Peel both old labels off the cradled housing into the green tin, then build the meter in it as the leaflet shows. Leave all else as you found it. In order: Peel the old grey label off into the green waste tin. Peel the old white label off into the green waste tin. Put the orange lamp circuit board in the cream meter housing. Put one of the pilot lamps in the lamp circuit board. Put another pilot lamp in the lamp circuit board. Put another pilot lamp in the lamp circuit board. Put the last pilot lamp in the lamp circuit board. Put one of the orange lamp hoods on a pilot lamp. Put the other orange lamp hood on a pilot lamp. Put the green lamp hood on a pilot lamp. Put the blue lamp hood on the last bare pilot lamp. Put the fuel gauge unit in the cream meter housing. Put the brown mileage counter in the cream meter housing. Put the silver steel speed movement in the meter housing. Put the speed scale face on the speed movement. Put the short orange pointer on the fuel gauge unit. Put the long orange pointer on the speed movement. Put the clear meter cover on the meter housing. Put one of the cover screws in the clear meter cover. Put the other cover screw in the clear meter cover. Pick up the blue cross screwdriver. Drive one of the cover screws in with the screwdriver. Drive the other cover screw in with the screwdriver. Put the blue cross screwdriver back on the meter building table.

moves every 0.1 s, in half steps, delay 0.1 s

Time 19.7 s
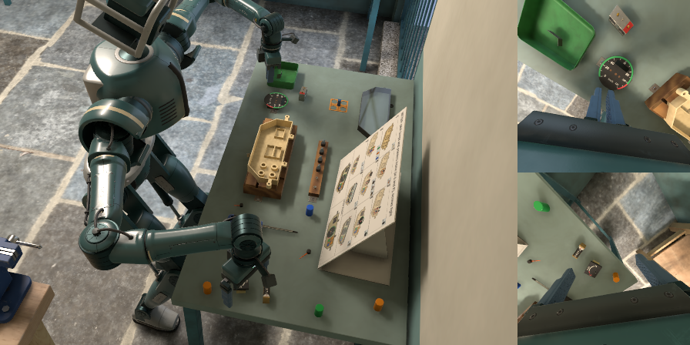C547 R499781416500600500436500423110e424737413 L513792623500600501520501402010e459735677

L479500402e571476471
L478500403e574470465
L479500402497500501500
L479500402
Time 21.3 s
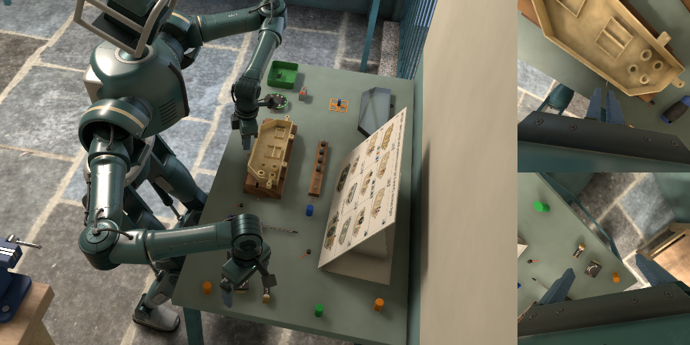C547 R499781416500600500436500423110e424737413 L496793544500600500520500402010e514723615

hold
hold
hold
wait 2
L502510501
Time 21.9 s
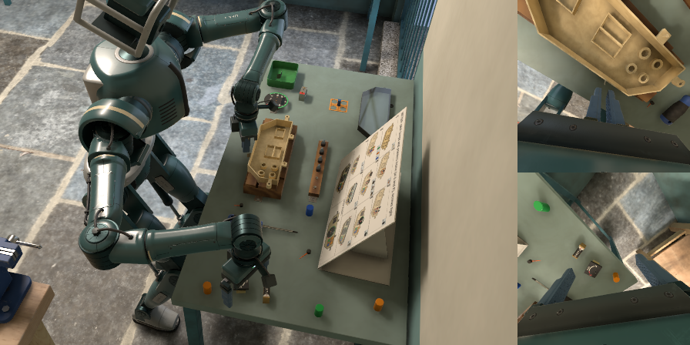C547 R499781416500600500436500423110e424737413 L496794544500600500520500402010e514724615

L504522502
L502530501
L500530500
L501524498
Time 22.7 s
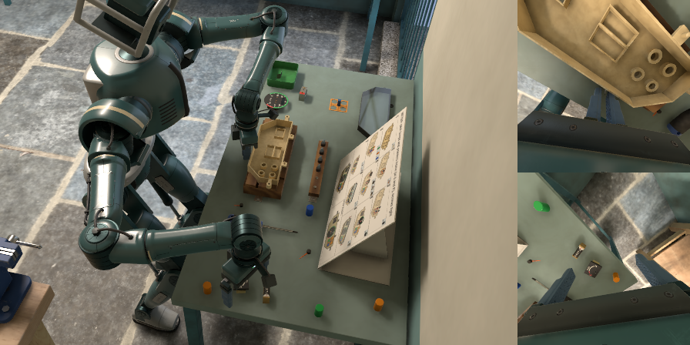C547 R499781416500600500436500423110e424737413 L497802544500600500520500402010e515728614

hold
hold
hold
hold
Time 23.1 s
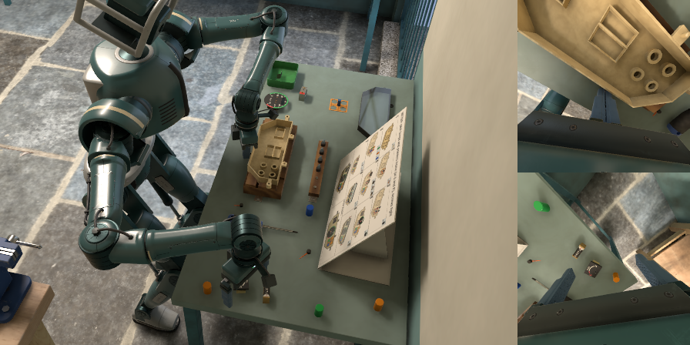C547 R499781416500600500436500423110e424737413 L496802544500600500520500402000e515728614

hold
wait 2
L497500501500512500500
L494500503498522499500
L492500507499530497500
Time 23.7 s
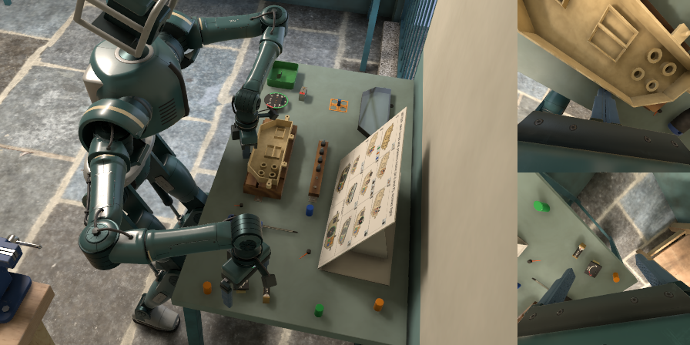C547 R499781416500600500436500423110e424737413 L496802544500600500515500401000e515728615

L488500509501536498500
L485500510500538500500
L485500510500532500500e498490504
L486500508500524500500e499492502
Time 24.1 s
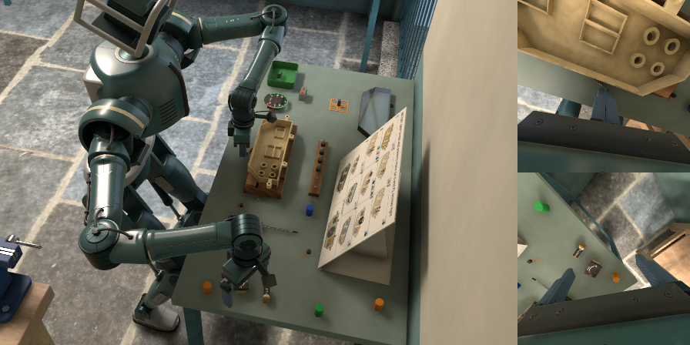C547 R499781416500600500436500423110e424737413 L493802546500600500488500401000e514727616

L490500506500516500500
L495500504500508500500
hold
hold
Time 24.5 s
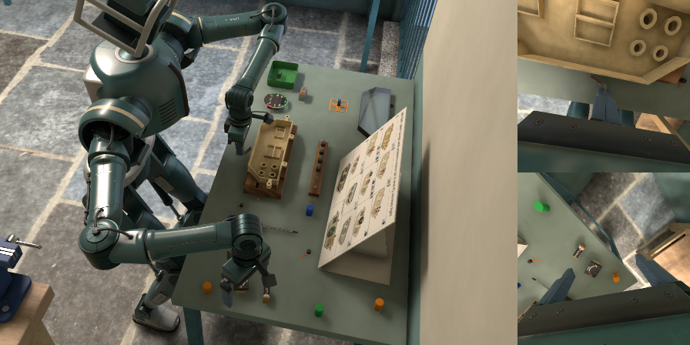C547 R499781416500600500436500423110e424737413 L492802547501600500478500402000e514727616

L502486508
L507470520500496500500
L516458545500492500500
L525454571500490500500
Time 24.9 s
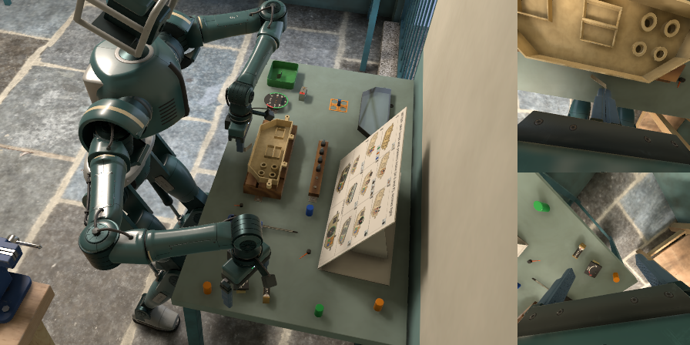C547 R499781416500600501436500423110e424737413 L493798551500600500480500402000e512724623

L530466587500490500500
L532484595502490501500
L535496599502490501500e438506601
L535500599502490501500e430510598
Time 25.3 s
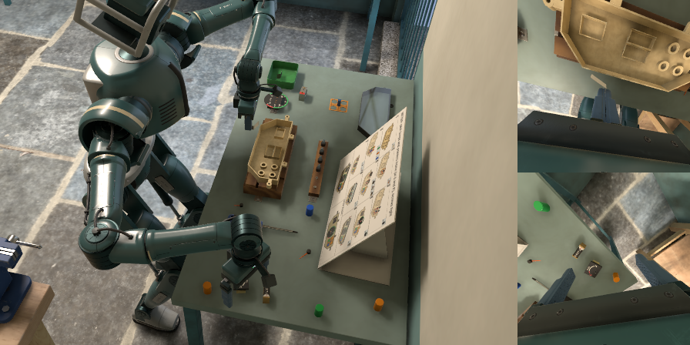C547 R499781416500600501436500423110e424737413 L499792570500600499488499401000e501723647

L534500596501488498500e425516591
L536500597501488498500e422520580
L536502600502490501500e421522569
L535502599502490501500e420520559
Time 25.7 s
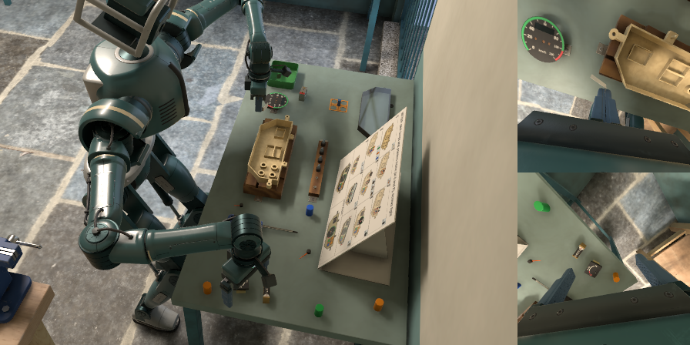C547 R499781416500600501436500423110e424736413 L507792592500600499496499400000e483728666

L535500599503490499500
L534498596501490498500
L535498599501490498500
L535500599502490501500
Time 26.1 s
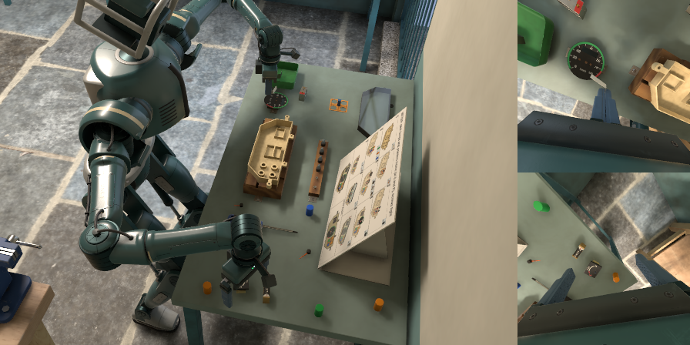C547 R499781416500600501436500423110e424737413 L514792614500600499504499400000e467733675

L536500600502490501500
L536502597503490499500
L534510596503488499500
L532520591500488500500
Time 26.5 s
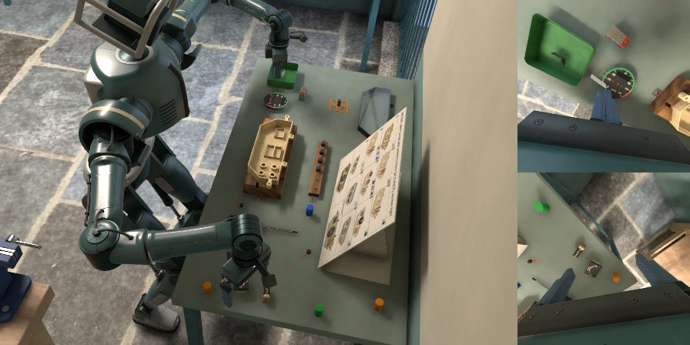C547 R499781416500600501436500423110e424737413 L522792636499600500512500401000e459736677

L528534577500490500500
L522540560501492498500
L514534537
L507524520503496499500
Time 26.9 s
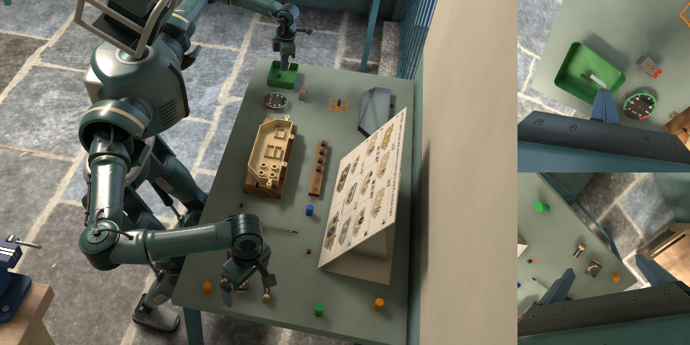C547 R499781416500600500436500423110e424737413 L527799651499600499518500402000e457737678

L502512508
L501504503500500500500
L500500500
hold
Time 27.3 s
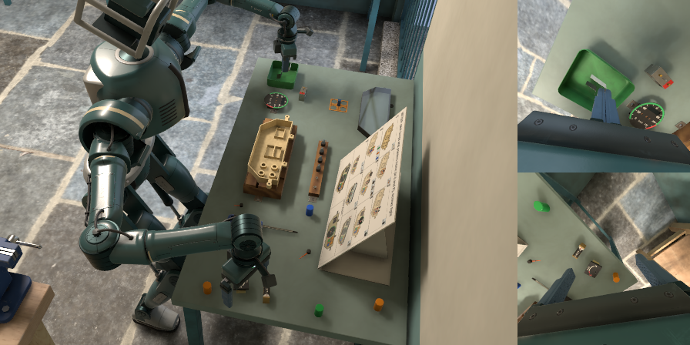C547 R499781416500600500436500423110e424737413 L528802654500600500520500402000e458737678

hold
L501512498
L500526500
L500536500
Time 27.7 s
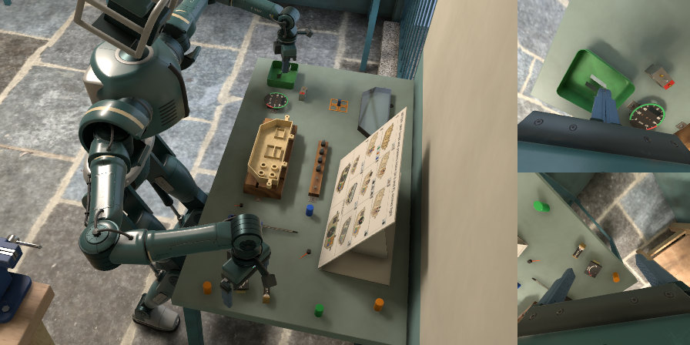C547 R499781416500600500436500423110e424737413 L528805654500600500520500402000e458737677

L500538500
L501532498
L500524500
L500512500
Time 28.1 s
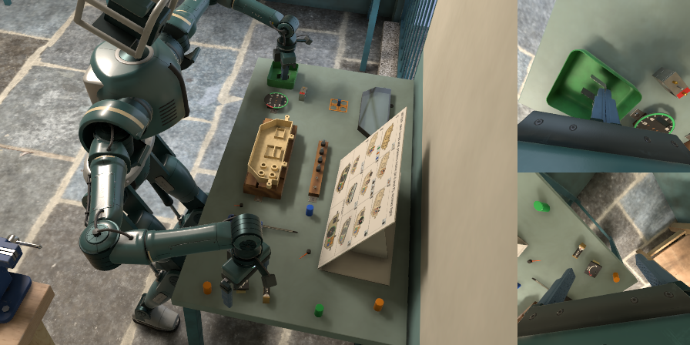C547 R499781416500600500436500423110e424737413 L528812654500600500520500402000e460737677

L500504500500500500522
hold
L500500500
hold
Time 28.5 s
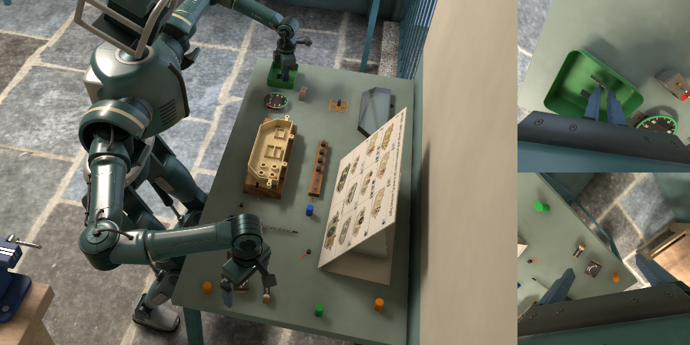C547 R499781416500600500436500423110e424737413 L528812654500600500519500402022e460737677

hold
hold
L500492500
L500482500
L500466500
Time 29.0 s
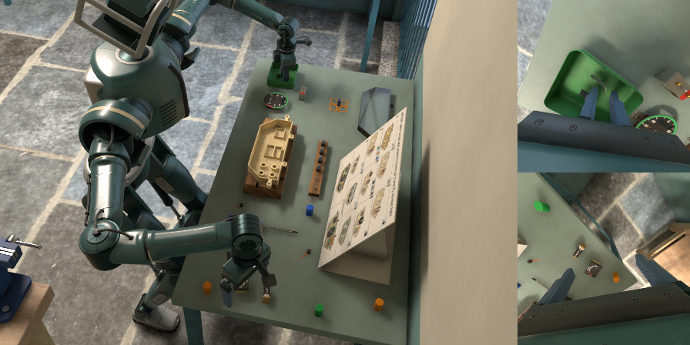C547 R499781416500600500436500423110e424737413 L528812654500600500520500402022e460737677

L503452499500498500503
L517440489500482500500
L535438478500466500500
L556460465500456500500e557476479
